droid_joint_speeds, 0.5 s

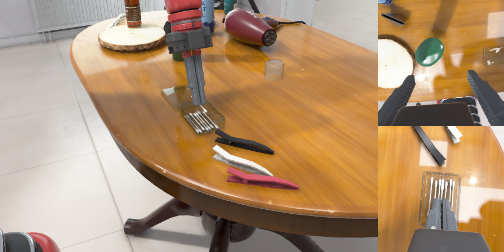R joints -60 22 33 -1 0 -25 87, 619 -219 54, -1 -37 -93, -100 0 0, 1. L joints -45 33 26 4 -9 -37 -9, 683 108 297, 0 0 -100, 0 -100 0, 80. Torso joints 734. Camera 342 -860 422, 31 79 -53, 92 -38 -3

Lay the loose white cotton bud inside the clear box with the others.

[0.13, -0.02, -0.09, 0.00, 0.03, 0.04, 0.06, 1.00, 0.00, 0.00, 0.00, 0.00, 0.00, 0.00, 0.00, 0.00, 0.000]
